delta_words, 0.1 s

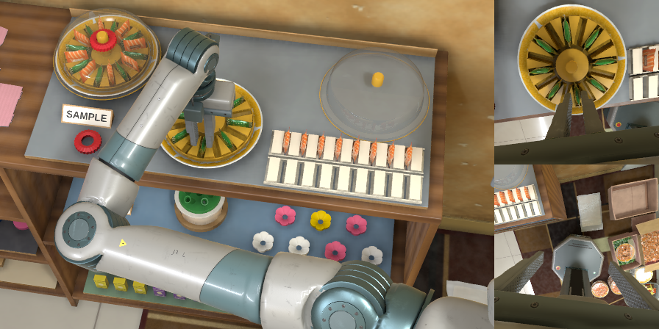R 427 1068 575, 0 100 0, 88 0 -47, 128. L -102 1318 841, 0 100 0, 99 0 -16, 18. Base. Camera 2213, -1 86 51, 100 1 0

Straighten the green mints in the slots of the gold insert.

R right 0 L down 10 tipaway 0 B500500500
